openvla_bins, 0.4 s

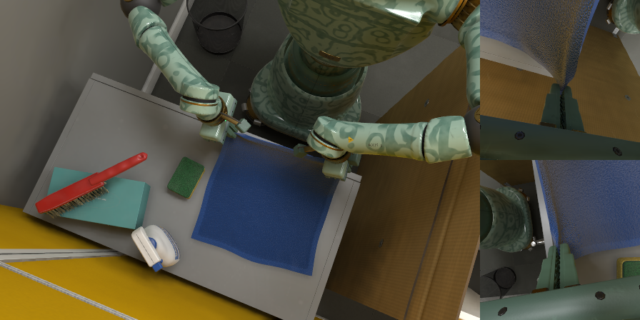R -20 -71 1085, 31 28 91, -30 94 -19, 3. L 266 17 1070, 39 31 87, 29 -93 20, 3. Camera 1134, 1 -20 -98

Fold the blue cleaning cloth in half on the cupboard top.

135 100 89 129 123 129 3 135 100 89 129 129 128 3
